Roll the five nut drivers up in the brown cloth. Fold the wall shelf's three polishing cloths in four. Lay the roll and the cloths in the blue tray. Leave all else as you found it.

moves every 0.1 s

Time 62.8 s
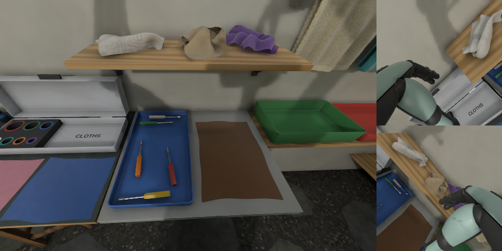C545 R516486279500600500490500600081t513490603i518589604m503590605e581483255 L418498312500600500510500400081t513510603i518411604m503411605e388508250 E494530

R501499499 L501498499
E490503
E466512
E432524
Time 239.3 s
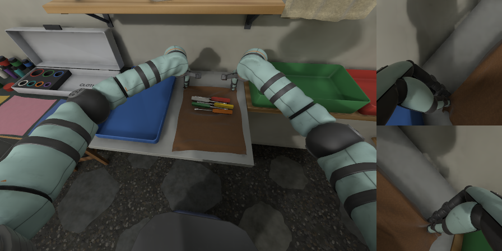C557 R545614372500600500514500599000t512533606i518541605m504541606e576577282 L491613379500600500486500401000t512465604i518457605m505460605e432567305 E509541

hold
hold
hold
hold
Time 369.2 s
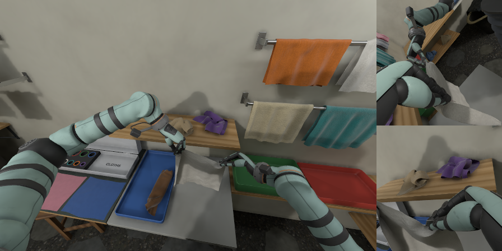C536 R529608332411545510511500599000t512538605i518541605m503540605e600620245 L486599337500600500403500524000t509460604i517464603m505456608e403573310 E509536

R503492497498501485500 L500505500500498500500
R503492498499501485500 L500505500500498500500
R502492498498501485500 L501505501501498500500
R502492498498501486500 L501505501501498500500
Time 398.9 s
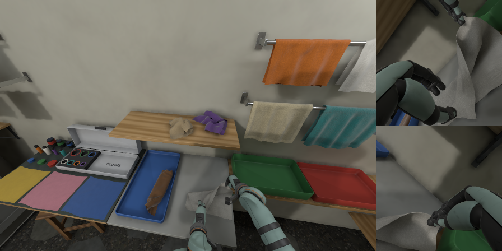C536 R547670347484595527504474596000t512545603i518539604m503539605e572634241 L512682320504589546492546412031t512482604i518440605m504439605e441637250 E509536

L504505492
L501501496500500500500
L500499499e500499503
hold
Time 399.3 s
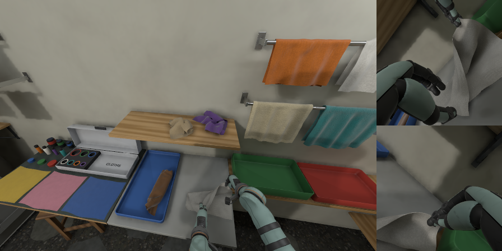C536 R547670347484595527504474596000t512545603i518539604m503539605e572634241 L513684318505588547491547412031t512482604i518439605m504439605e442637250 E509536

hold
hold
hold
Le496499511
Le491496531
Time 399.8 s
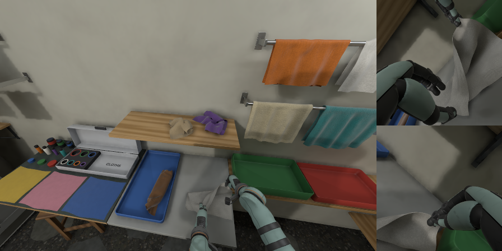C536 R547670347484595527504473596000t512545603i518539604m503539605e572634242 L513684318505588547491547412031t512482604i518439605m504439605e441636252 E509536

Le490492544
Le494488548
Le500484548
Le505481546
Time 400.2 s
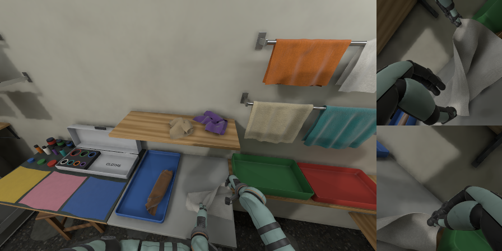C536 R547670347484595527504474596000t512545603i518539604m503539605e572634241 L513684318505588547491548412031t512482604i518439605m504439605e439631272 E509536

L500498500499499500500e508482537
R500498499499500502500 L499498501497498500500e506490519
R500498499499499503500 L499499501495496500500e503497505
R500498498499499504500 L499499502494494499500
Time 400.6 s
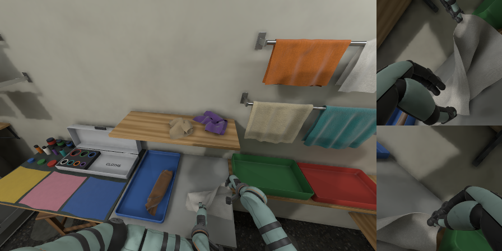C536 R547670346481595525504475597000t512545603i518539604m503539605e573633242 L513684319503590543496543410031t512482604i518439605m504439605e441627281 E509536

R500499499499500506500 L499499503493493499500
R500499500500500507500 L499500504491492499500
R500499499500499507500 L499501505491491498500
R500499499499499508500 L499501505491490498500
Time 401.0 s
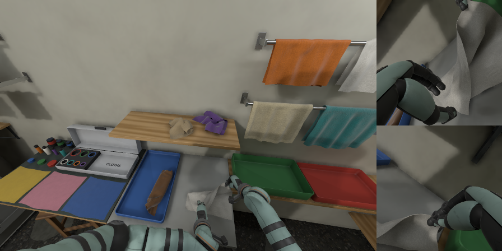C536 R547670346470592524506476597000t512545603i518539604m503539605e576633242 L513685321501595531509531405031t512482604i518439605m504439605e443627280 E509536

R500499499499499508500 L499502504490490499500
R500499499499499508500 L499502504490491499500
R500499499499499508500 L499503504491491499500
R500499499499499507500 L499504504491491498500
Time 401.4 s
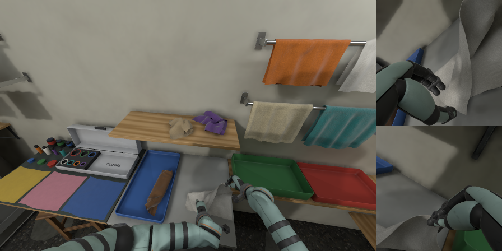C536 R547670346460589523507479597000t512545603i518539604m503539605e580631243 L512687322499598518521518404031t512482604i518439605m504439605e447628279 E509536

R500499499499499507500 L500505504491491498500e510497502
R500499499499499508500 L499507505491491499500
R500499499499499507500 L500508504492492499500
R500499499499500507500 L499509502494493499500
